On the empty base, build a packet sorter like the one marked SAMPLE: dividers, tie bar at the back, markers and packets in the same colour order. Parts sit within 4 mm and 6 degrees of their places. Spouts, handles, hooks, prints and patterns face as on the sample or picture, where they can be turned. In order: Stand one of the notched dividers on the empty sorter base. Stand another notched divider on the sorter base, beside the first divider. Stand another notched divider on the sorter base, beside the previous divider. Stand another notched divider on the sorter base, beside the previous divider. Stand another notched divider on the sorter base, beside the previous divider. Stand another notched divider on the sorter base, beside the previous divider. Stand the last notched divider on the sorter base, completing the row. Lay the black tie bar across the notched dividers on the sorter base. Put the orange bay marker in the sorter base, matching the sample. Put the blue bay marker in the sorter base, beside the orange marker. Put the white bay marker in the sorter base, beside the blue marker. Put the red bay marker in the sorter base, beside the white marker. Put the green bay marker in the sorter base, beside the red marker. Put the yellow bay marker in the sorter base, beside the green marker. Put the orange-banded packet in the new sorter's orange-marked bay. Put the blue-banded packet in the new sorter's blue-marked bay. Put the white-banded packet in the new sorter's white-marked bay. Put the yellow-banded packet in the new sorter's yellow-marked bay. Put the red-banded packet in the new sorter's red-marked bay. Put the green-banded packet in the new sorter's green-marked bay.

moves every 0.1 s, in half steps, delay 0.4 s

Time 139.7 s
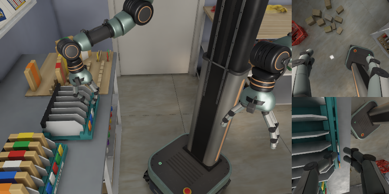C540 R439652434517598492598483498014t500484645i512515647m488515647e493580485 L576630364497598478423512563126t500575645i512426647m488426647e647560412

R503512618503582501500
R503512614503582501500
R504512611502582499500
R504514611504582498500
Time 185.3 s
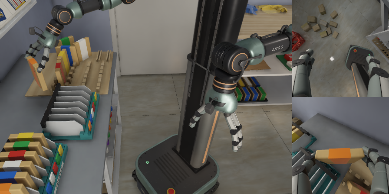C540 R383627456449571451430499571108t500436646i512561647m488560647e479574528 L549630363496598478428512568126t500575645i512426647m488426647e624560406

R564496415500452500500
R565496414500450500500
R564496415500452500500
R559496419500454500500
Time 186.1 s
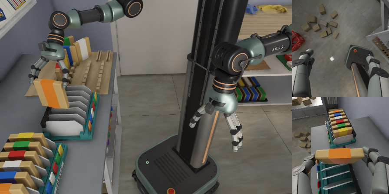C540 R410626420492571430401499510108t500436646i512561647m488560647e481581504 L549630363496598478428512568126t500575645i512426647m488426647e624560406

hold
L501498502
hold
hold
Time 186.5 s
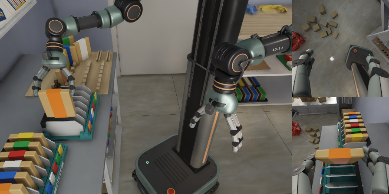C540 R416630412503571429400499496108t500436646i512561647m488560647e481582497 L549630362496598478428512568126t500575645i512426647m488426647e624560406

hold
R501514502
R500530504502498499500
R502548504
R501558502500500500500
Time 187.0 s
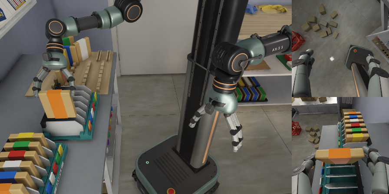C540 R416630412502571429400499496108t500436646i512561647m488560647e481582497 L549630362496598478428512568126t500575645i512426647m488426647e624560406

R503560501
R500552500
R501544502
R501538502
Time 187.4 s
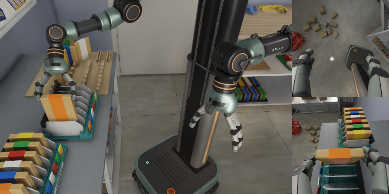C540 R416639413503571430400500495108t500436646i512561647m488560647e480582495 L549630363496598478428512568126t500575645i512426647m488426647e624560406

R501534502
R501530502
R503518501
hold
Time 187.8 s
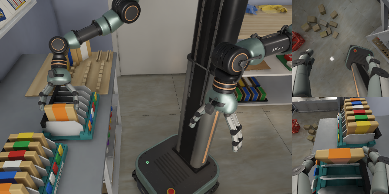C540 R415649412503571430400500496108t500436646i512561647m488560647e478581492 L549630362496598478428512568126t500575645i512426647m488426647e624560406

hold
hold
R501498502t500506501i500495501m500494501
Rt500499500i500500501m500500501
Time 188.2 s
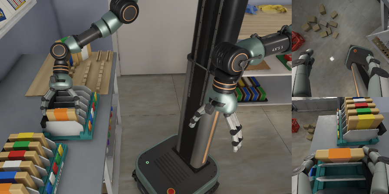C540 R415653412503571430400500496108t500436646i512561647m488560647e477581490 L549630362496598478428512568126t500575645i512426647m488426647e624560406

Rt500499500i500502500m500502500
Rt500498500i500503500m500503500
Rt500497500i500503500m500503500
Rt500493500i500508500m500508500
hold
Rt500497500m500505500
hold
Rt500501500
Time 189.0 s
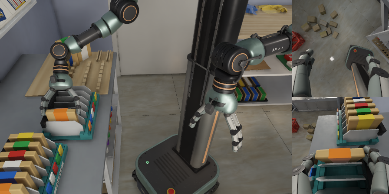C540 R415653412503571430400500496120t500430646i512567647m488566647e477581491 L549630362496598478428512568126t500575645i512426647m488426647e624560406

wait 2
R501474502
R501448502
R503424501
R504412503
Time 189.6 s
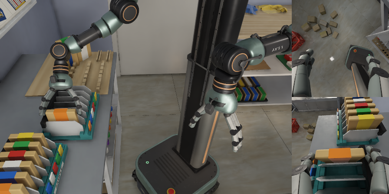C540 R415653412503571430400500496126t500428646i512571647m488572647e477581491 L549630362496598478428512568126t500575645i512426647m488426647e624560406

R504404509
R507408519
R515426541500504500500
R525448566500506500500
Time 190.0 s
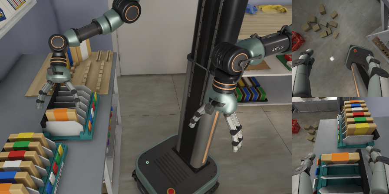C540 R416640413503571430400500496126t500428646i512571647m488572647e480582495 L549630362496598478428512568126t500575645i512426647m488426647e624560406

R536478589499508498500
R539500606499508498500
R535514612500500500500
R525518610500490500500
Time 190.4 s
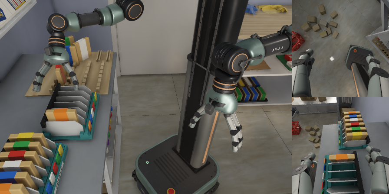C540 R418625420501572430400499498126t500428646i512571647m488572647e483582506 L549630362496598478428512568126t500575645i512426647m488426647e624560406

R516520614500478500500
R507520614502468499500
R496518613502454499500
R488518614502440499500
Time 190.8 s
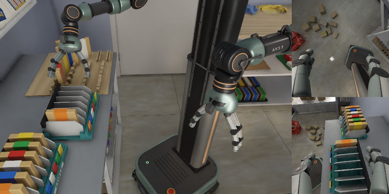C540 R425626442501572430400500498126t500428646i512571647m488572647e487574531 L549629363496598478428512568126t500575645i512426647m488426647e624560406

R478516612501428502500
R474514608501422502500
R470514609501416502500
R469514608503412501500
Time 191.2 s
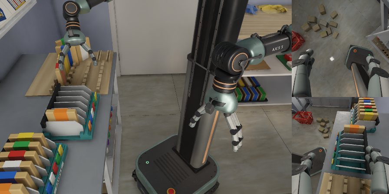C540 R425631469526572436407500463126t500428646i512571647m488572647e477563544 L549629363496598478428512568126t500575645i512426647m488426647e624560406

R468514601503412501500
R468514597503410501500
R466514587503410501500
R463512582503408501500
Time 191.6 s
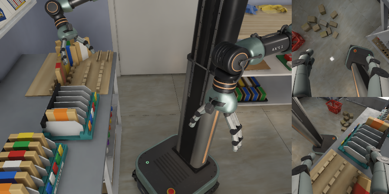C540 R419634492556573461444499417126t500427646i512571647m488572647e462563533 L549629363496598478428512568126t500575645i512426647m488426647e624560406

R460510574504406500500
R455512572504402503500
R448512569504398503500
R445514566502398504500
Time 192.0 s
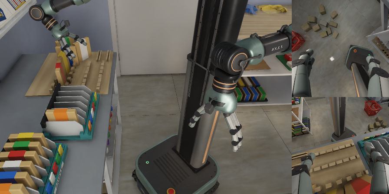C540 R412637512568573500502498400126t500427646i512571647m488572647e446560514 L549629363496598478428512568126t500575645i512426647m488426647e624560406

R441514563502396504500
R441514561502396504500
R442514554502400504500
R448514549499410503500
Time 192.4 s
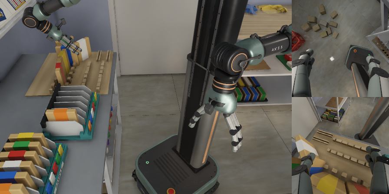C540 R403639525555574539559498419126t500427646i512571647m488572647e440557503 L549630362496598478428512568126t500575645i512426647m488426647e624560406

R457518540499424503500
R468522531501442502500
R480520518501462502500
R490508507
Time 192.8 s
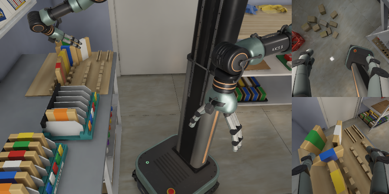C540 R389643539513575565598499481126t500427646i512571647m488572647e452566511 L549629363496598478428512568126t500575645i512426647m488426647e624560406

hold
hold
hold
R504514500500498500500
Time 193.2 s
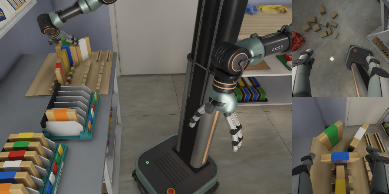C540 R385646543498574567600499504126t500427646i512571647m488572647e457568516 L549629363496598478428512568126t500575645i512426647m488426647e624560406

R504528500
R504536498
R503532496501498502500
R503520496
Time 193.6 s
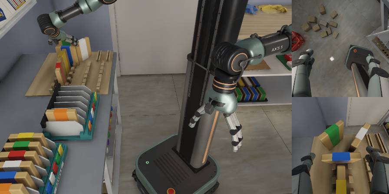C540 R385647543497574567600500504126t500427646i512571647m488572647e457568515 L549629363496598478428512568126t500575645i512426647m488426647e624560406

hold
hold
R503498501t500504500i500497500m500496500
Rt500505500i500496500m500495500
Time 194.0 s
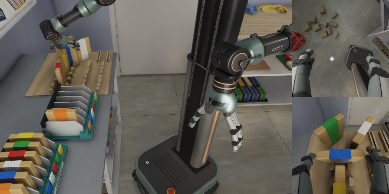C540 R385654542496574567600500505126t500427646i512571647m488572647e455568510 L549630363496598478428512568126t500575645i512426647m488426647e624560406

Ri500496500
Rt500503500i500496500m500496500
Rt500503500i500496500m500496500
Rt500503500i500496500m500496500
Rt500503500i500497500m500496500
